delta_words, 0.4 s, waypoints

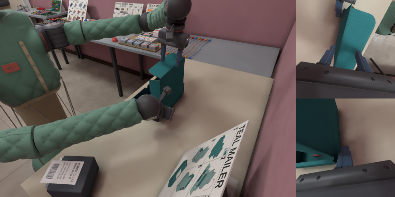R 53 533 567, 38 69 61, 85 -1 -52, 0. L 72 332 664, -10 99 6, -85 -12 52, 57. Base. Camera 586, -4 62 78, 100 6 0

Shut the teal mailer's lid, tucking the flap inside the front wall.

R left 2 away 1 cw 1 L down 4 cw 1 B500500500
